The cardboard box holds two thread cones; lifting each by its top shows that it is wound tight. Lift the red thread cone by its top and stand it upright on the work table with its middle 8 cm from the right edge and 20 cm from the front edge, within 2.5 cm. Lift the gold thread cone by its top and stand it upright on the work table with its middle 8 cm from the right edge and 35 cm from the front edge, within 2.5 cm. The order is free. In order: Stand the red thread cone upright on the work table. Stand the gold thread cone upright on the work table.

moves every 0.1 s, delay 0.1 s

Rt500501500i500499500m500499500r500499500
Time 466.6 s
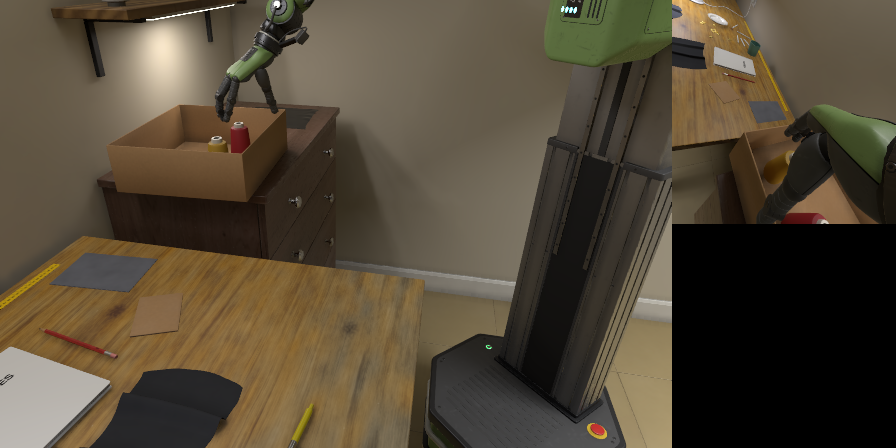C529 R451574510500600500416500446096t515488623i521606624m504606625r487607622e518474544

R500500502499502501500t500504501i500498501r500498500
R501499505497504501500t500510503i500495502m500497501
R501498508495507502500t500508502m500497500
R501498511493509503500t500501500i500499500m500500499
R501499513492512504500t500498499i500503499m500501499r500497500
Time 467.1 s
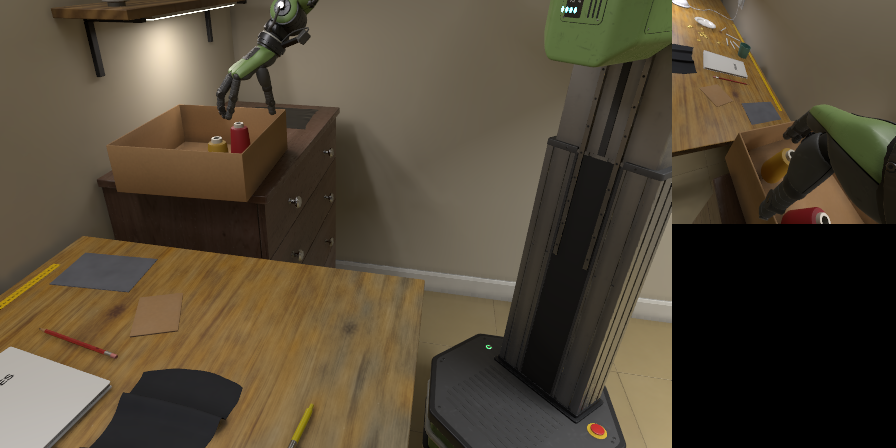C529 R451573513496600493411494454090t515497625i521599626m504603625r488605622e521476551

R501500514491513504500t500504501i500501500m500499500r500495500
R501500515490514504500t500499499i500501499m500495500r500497500
R501499515490514505500t500507501i500499500m500497501r500497500
R501499514490514505500t500519501i500492502m500494501r500497500
R500500514491514505500t500502500i500499500m500498500r500496500
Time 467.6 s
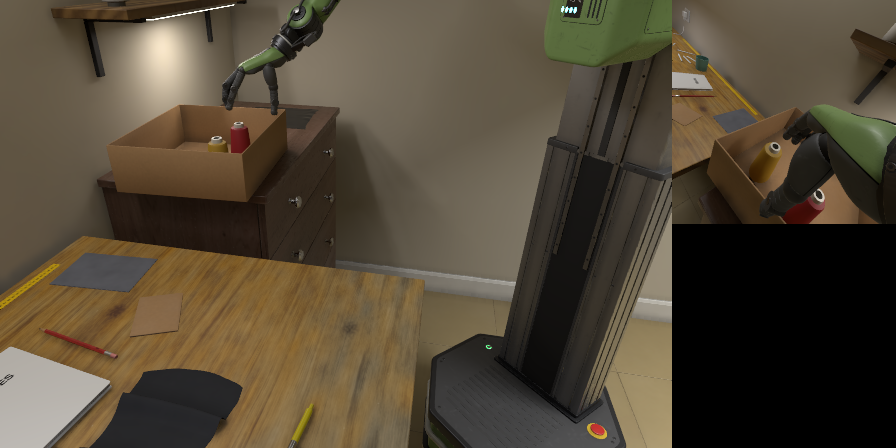C529 R451573521484596477404480481080t515504626i521598627m504600626r488599622e529484566

R500501514491514504500t500508501i500494501m500495500
R500501513490514504500t500491498i500504498r500498500
R500501513491515504500t500494499i500502498m500499500
R500501513491515505500t500507500i500504499m500497500r500499500
R499501512491515505500t500499499i500506498r500497500
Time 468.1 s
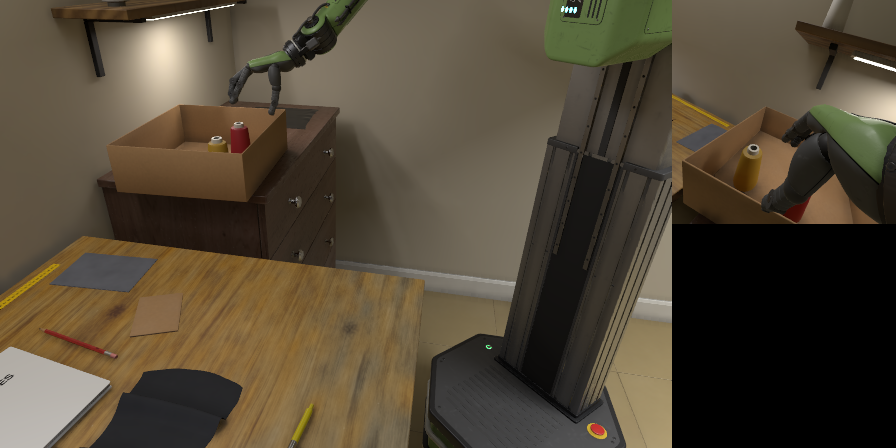C529 R451573527470590468404472509078t515502625i521594627m504595626r488596622e536494574

R499501511491515504500t500499499i500500499m500496500r500496500
R499501511491514503500t500497500m500499500
R498502511491514503500t501514500i500493501m500495500r500497500
R498502511491515504500t500502500i500499500m500497500r500497500
R498503510492516503500t500499499i500498499m500497500r500497500
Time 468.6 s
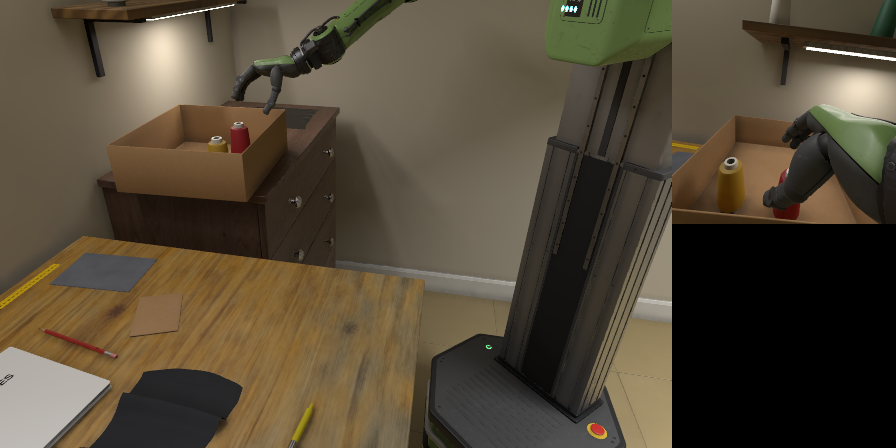C529 R449574533455582464414470540065t515511625i521592627m504590626r488591622e545509580

R497503509492516503500t500499499i500502499r500497500
R497503508492516502500t501514499i500496501m500496500
R497504508492515502500t500499500i500497500m500498500r500498500
R496504509492515501500t499495500i500498499
R496505509492516501500i500500499
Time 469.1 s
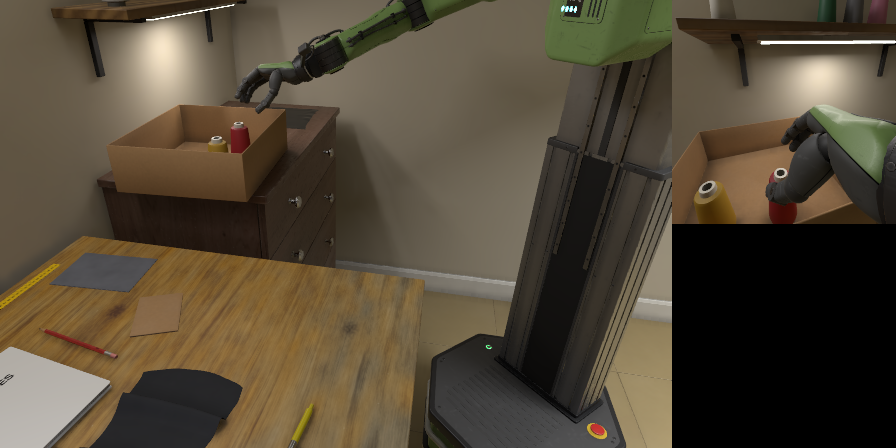C529 R447576539440574468433476570063t515510625i521589626m504586626r488587622e551529578

R496505508493516500500t500499500i500501500
R497504506494514500500t500499500i500497500
R497504505495512500500
R498504505495511499500i500497500
R498503505496509499500
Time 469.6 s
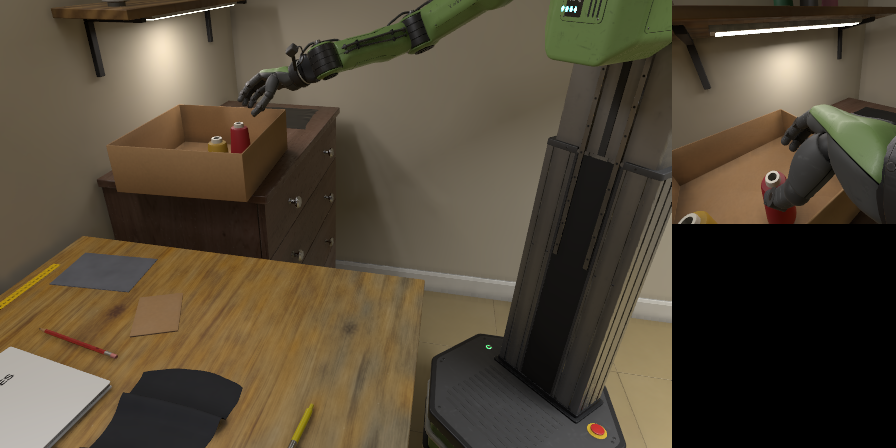C529 R445579543434571476453486587064t515507624i521587625m504586626r488587622e551541571

R498502503497507499500
R499502502498505499500
R500501502499503500500
hold
hold
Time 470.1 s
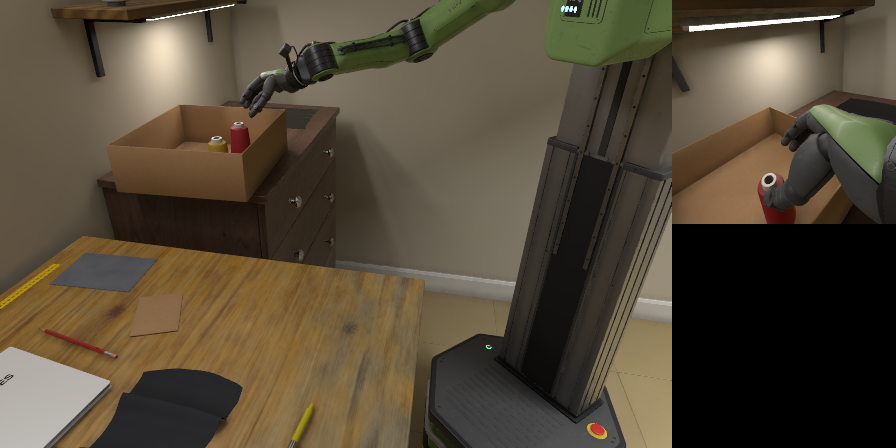C529 R445580544433571479460490591064t515507624i521586625m504586626r488587622e551544569

R500499499
Rm500499500r500499500
R499504498500500500500t500503500i500498500r500498500
R496510498498499499500t501511500i500494500m500497499r500496500
R493516496497498499500t500501500i500499500m500499500
R490520495496497499500t500508500i500495500m500496500
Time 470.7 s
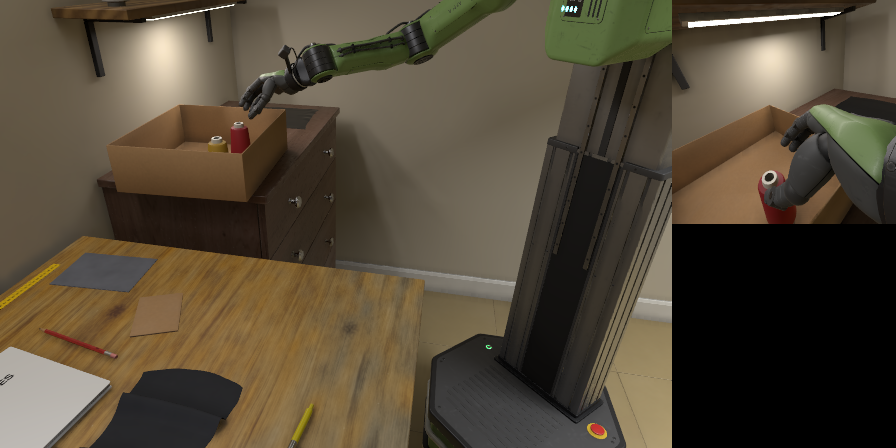C529 R443582543433571477459492591055t515513625i521583625m504584625r488584622e551547566

R489520495496497500500t500498500i501500500m500498500
R490518495497497500500t500499500i500499500m500499500
R493515496498498500500t500498500i500499500m500498500r500498500
R496512498498499500500i500499500m500499500r500499500
R498509499499499500500t500504500i500495500m500495500r500495500
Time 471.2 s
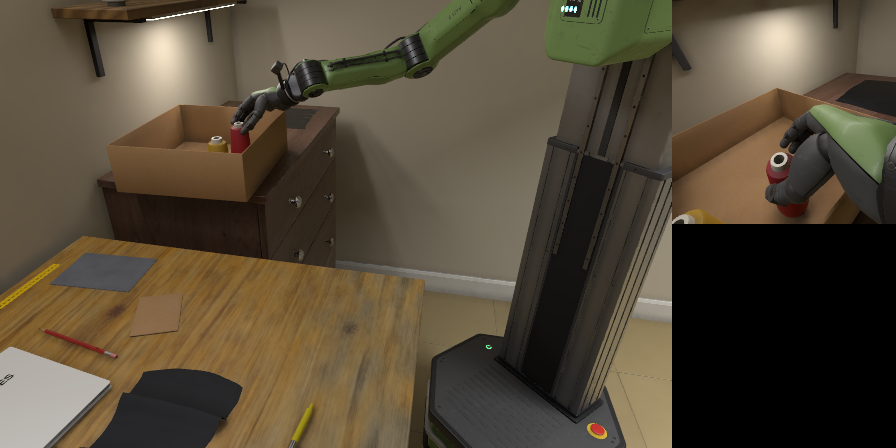C529 R438592541436570469454498589053t515513625i521581626m504581625r488582622e550553560

R499506500i500495500m500495500r500495500
R500503500t500504500i500495500m500495500r500495500
R500501499500500500500t500504500i500495500m500495500r500495500
Rt500504500i500494500m500495500r500495500
Rt500504500i500494500m500499500r500495500
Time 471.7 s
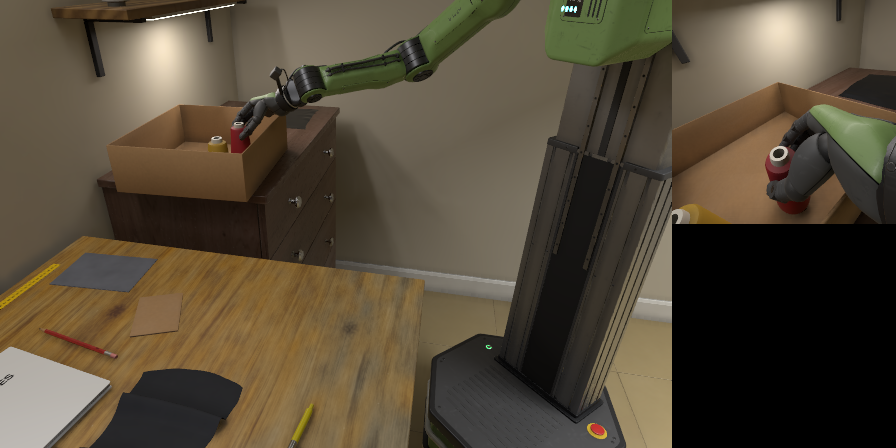C529 R438595540436570468454499589041t515518625i521574626m504575626r488575622e550553559

Rt500502500i500499500m500499500r500494500
Rt500511498i500495499m500497499
Rt501520495i500491497m500494498
Rt501524494i499488497m500493498r500497499
Ri499488497r500496499
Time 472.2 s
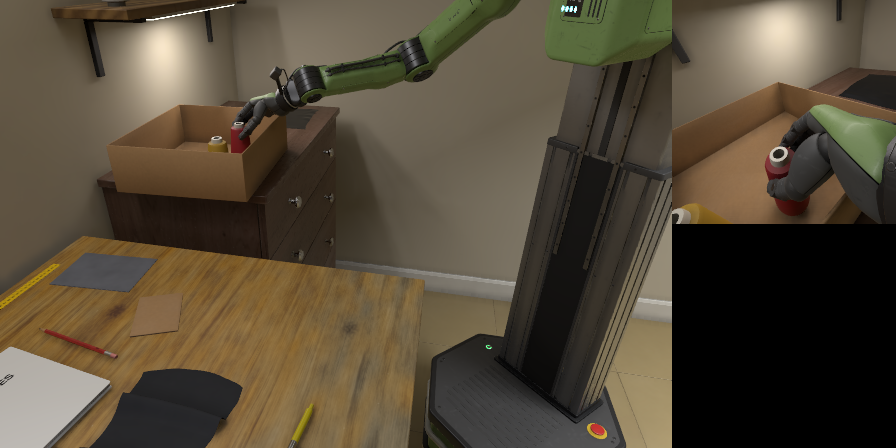C529 R438595540436570468454499589038t516520624i521571625m504574625r488570622e550553559

R500496499t501523494i499486497m500492498
R500490498500501501500
R500481495501503501500t500523494
R501474491501504501500
R502464486501504501500
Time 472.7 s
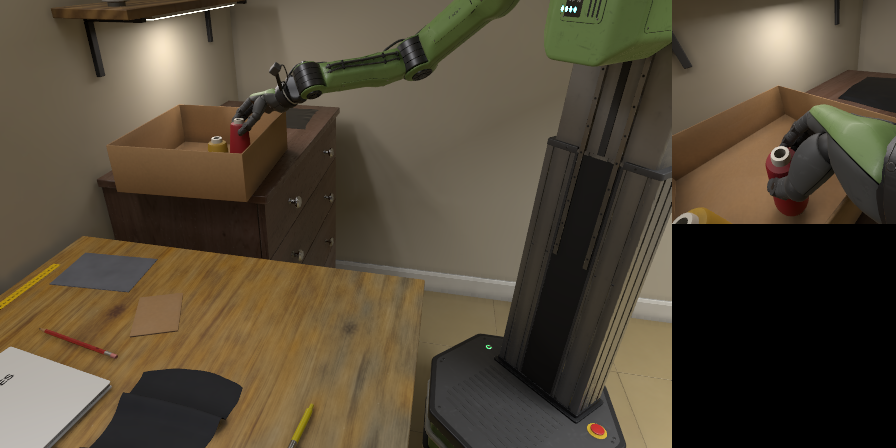C529 R438591540435570469455498589037t516520624i521571625m504573625r487569622e549552559

R504457481502504501500
R508454476502502502500
R511455471501500502500
R515462465500497501500
R519469460500494501500
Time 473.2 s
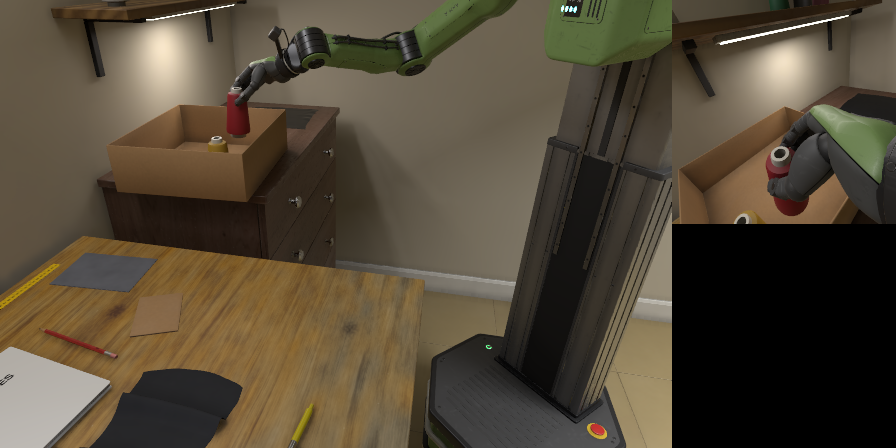C529 R441568529432569474460495591037t516520624i521571625m504573625r487569622e545550559

R523478456500491500500
R525488454500488499500
R526497453499486499500
R526504454499485499500
R526511454499484498500
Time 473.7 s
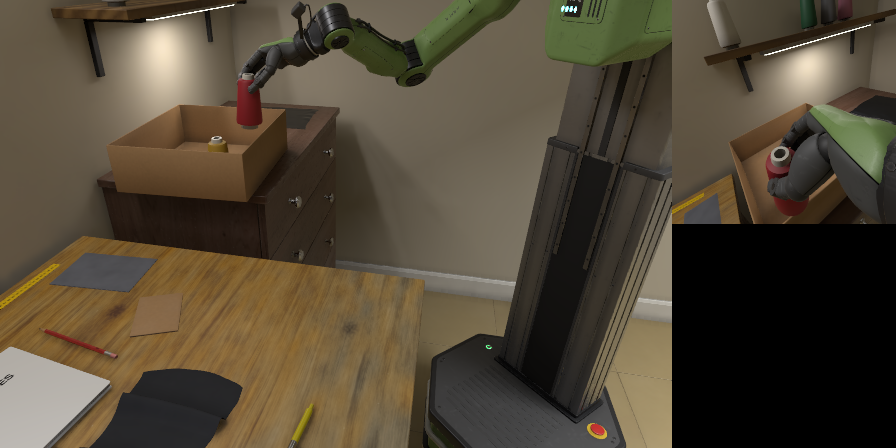C529 R454558505438569462444495583037t516520624i521571625m504573625r487569622e545556551

R526516454499483498500
R525521456499483498500
R524524457499483499500t499523494i500487497r501496499
R523527458499484499500
R522530459500485499500
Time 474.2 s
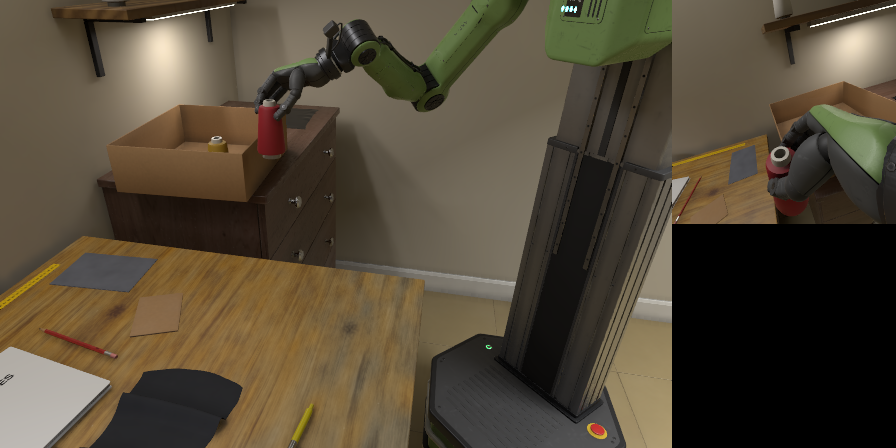C529 R469569478457570443420499559037t515520624i521571625m504573625r488569622e558571537

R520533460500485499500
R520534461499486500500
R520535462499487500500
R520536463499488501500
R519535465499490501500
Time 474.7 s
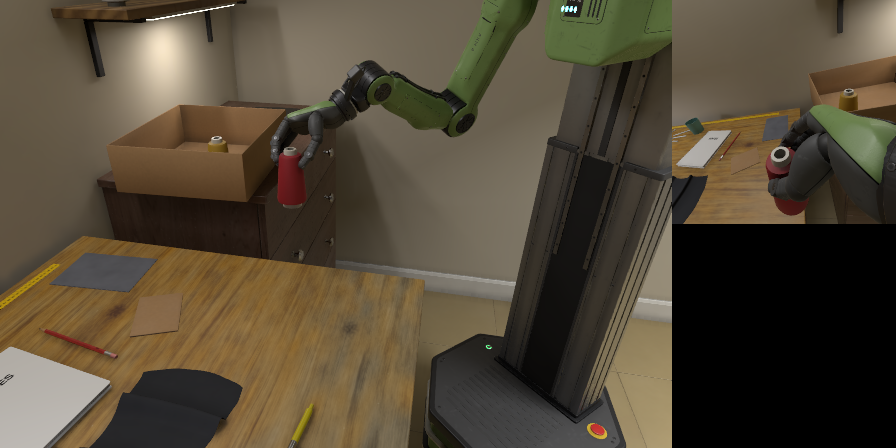C529 R480587457473570434407499537037t515520624i521571625m504573625r488569622e573580522

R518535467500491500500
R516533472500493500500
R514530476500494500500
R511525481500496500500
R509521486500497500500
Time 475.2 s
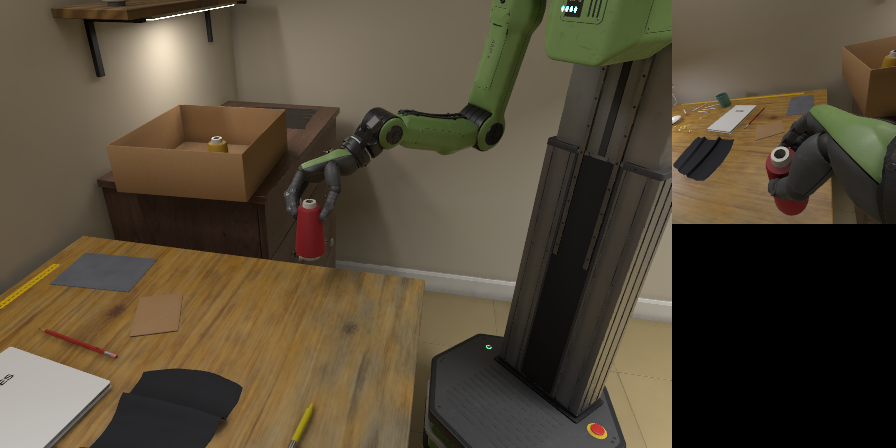C529 R488604442482570430403499523037t515520624i521571625m504573625r488569622e582582512

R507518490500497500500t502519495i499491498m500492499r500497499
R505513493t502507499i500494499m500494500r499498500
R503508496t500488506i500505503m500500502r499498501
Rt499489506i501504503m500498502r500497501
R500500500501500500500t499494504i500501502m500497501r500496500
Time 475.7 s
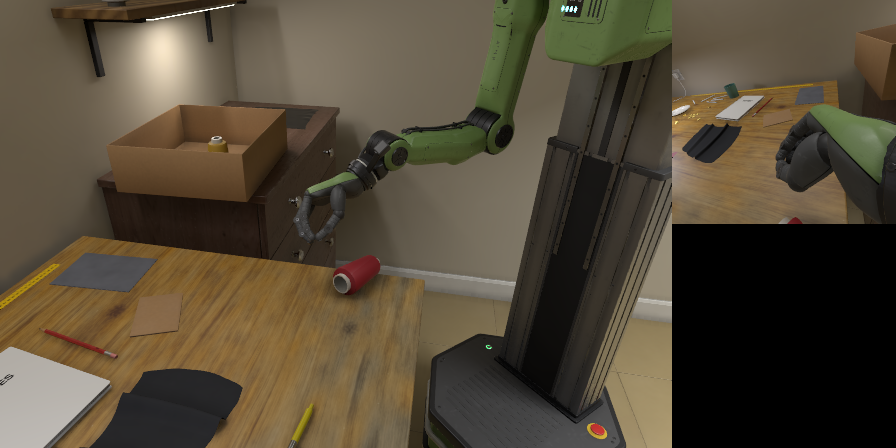C529 R492612437485569430402499519009t516537623i521559624m504564625r487564622e585583508

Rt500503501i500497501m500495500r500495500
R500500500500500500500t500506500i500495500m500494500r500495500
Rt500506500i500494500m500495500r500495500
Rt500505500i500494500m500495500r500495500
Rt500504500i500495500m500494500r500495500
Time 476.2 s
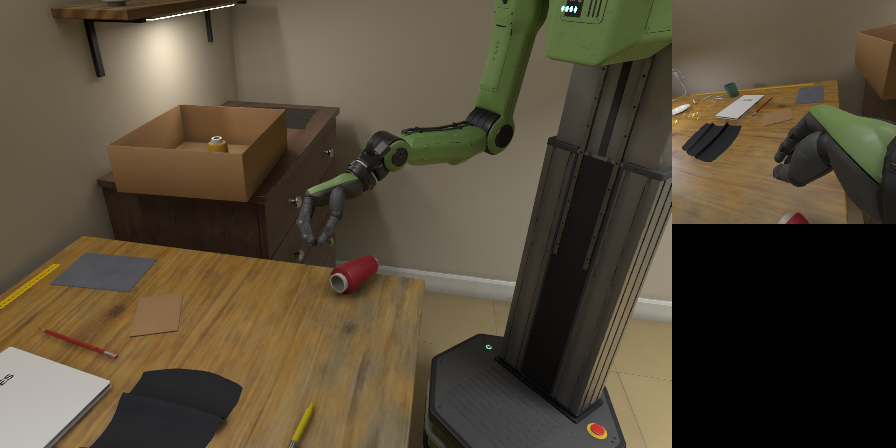C529 R492612437485570430402499519002t515539625i521556626m504557626r488558622e585583508

Rt500505499i500497499m500499500r500495500
R500500500501499500500t500505498i500497498m500501499r500498500
R501500500503498501500t500493500i500510501m500512501r499510502
R503500499506496502500t500474501i501520501m500521501r499524502
R504501499509493502500t500465500i500528500m500530500r500533499
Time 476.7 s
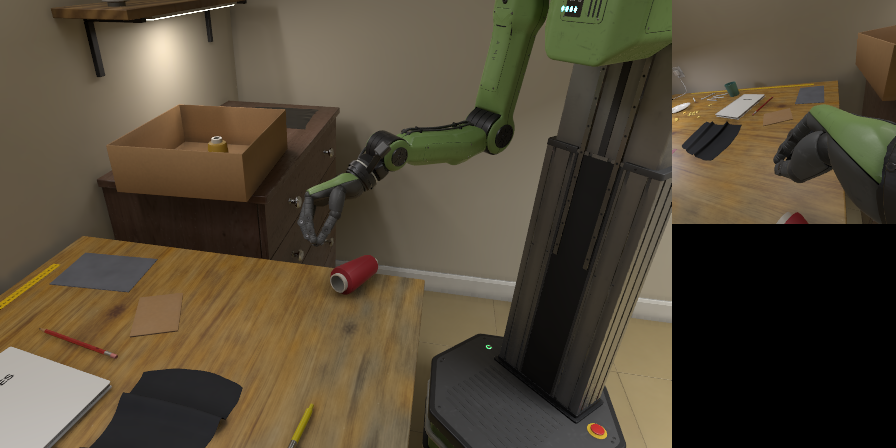C529 R492612437486572432401497517006t515539625i521558626m504560626r487559623e585583507

R504500499512492502500t500473499i499523499
R504499499513490503500i499515499m500513499r501511498
R505499499514489503500r501504499
R506499499514489503500
R506499499513488503500r500501500
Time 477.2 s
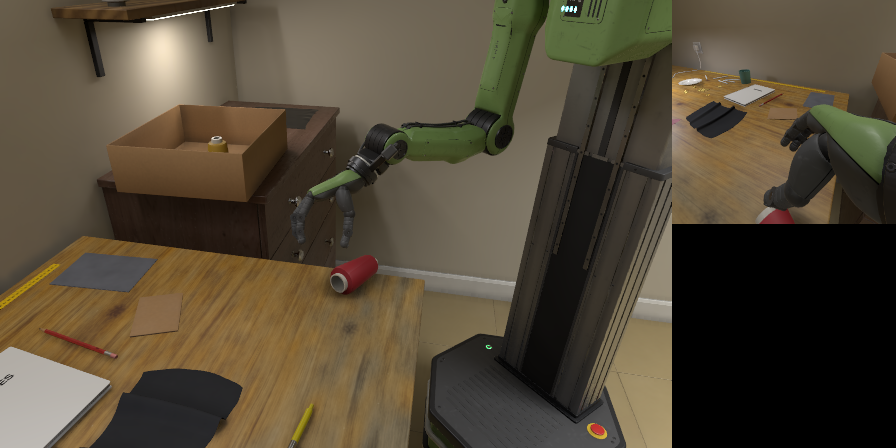C529 R495613438493585449400490498065t515507624i521586626m504587625r488587621e584582505

R506499499513488503500
R505500499513488502500
R505500499513487502500
R505500499513487502500
R506499500513487502500
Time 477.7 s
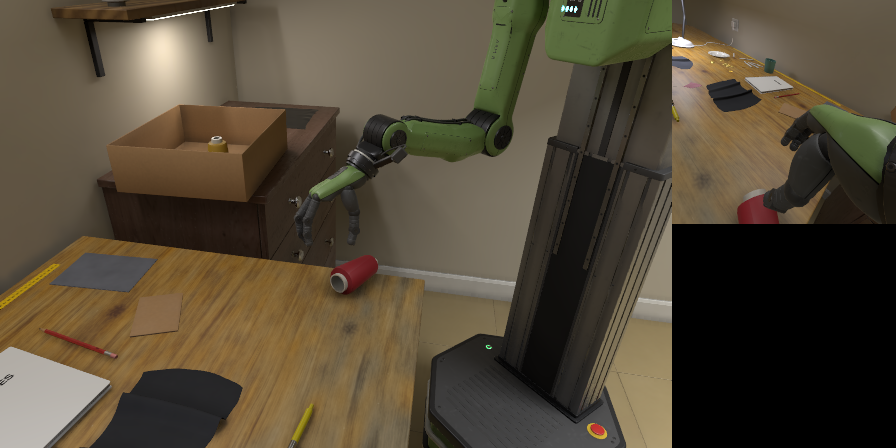C529 R498613438498595470405489472066t515506624i521587626m504588625r488588621e582582501

R506499500512487502500
R506500500512486501500
R506500500512486501500
R505500500511486501500
R505500500511486501500
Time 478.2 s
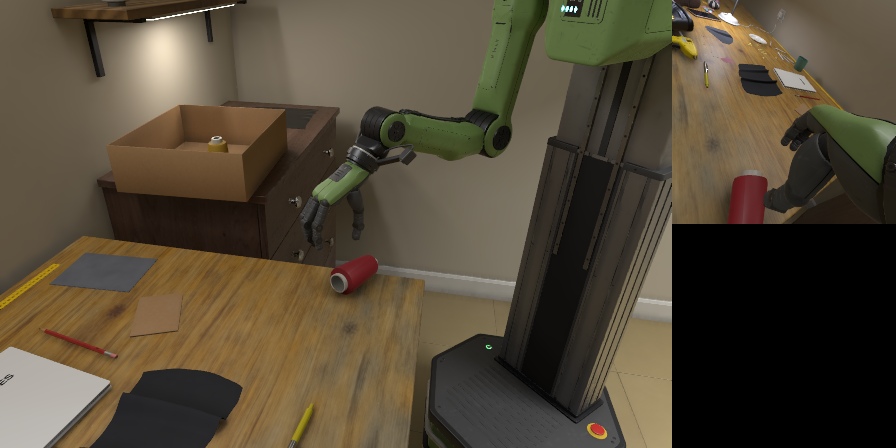C529 R501613439500600493415496447066t515506624i521587626m504588625r488588621e580581497

R506500501511485501500
R506500501511485501500
R506500501510485500500
R506500501510485500500
R505500501510485500500
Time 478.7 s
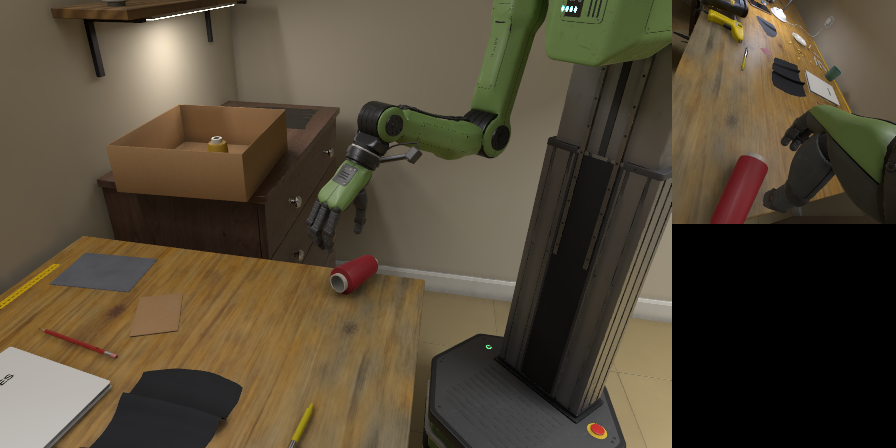C529 R504613441498599511432506427066t515506624i521587626m504588625r488588621e578580494

R505500502509485500500
R506500502509484500500
R506501502509484499500
R505500502509484499500
R505500502508484499500
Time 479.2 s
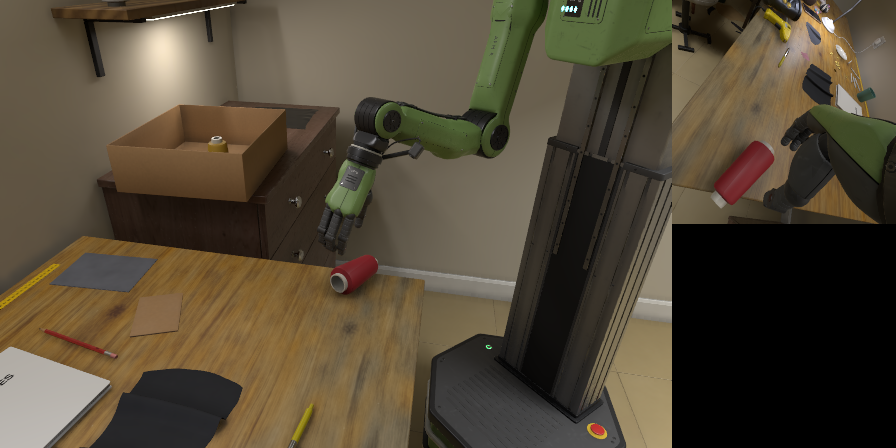C529 R507613443492596528459522412066t515506624i521587626m504588625r488588621e576579490

R505500502508484499500
R506501503508484498500
R506501503507483498500
R505501503507483498500
R504501503507484498500
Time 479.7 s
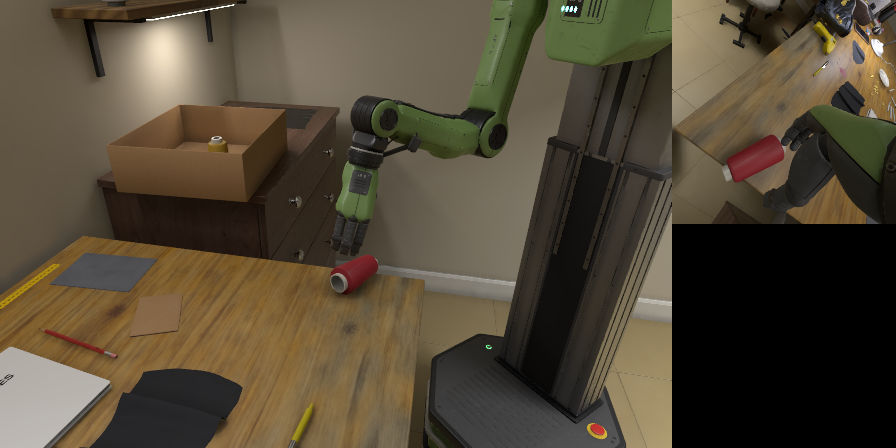C529 R510613444484591537488536407066t515506624i521587626m504588625r488588621e574578487

R504501504506484498500
R505501504506483497500
R505502504506483497500
R504502503505483497500
R504502503505483497500
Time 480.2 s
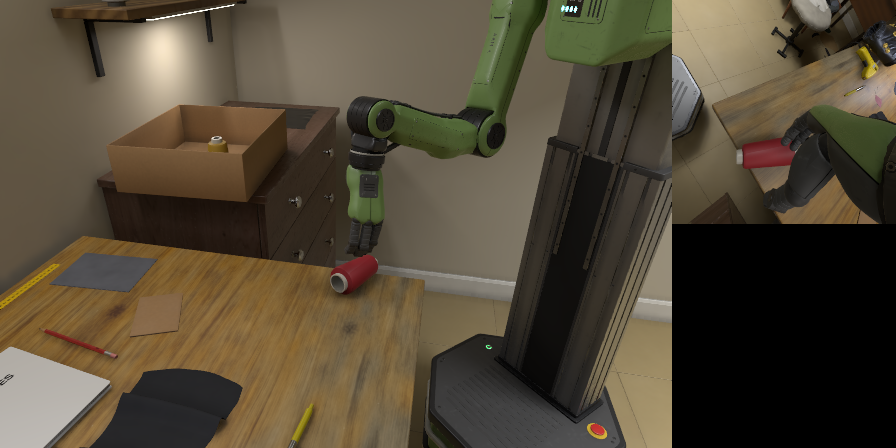C529 R512614447475588541519546413066t515506624i521587626m504588625r488588621e573577486

R504503504505483497500
R504503504504483496500
R504503504504483496500
R503503503503484496500
R503504503503486497500
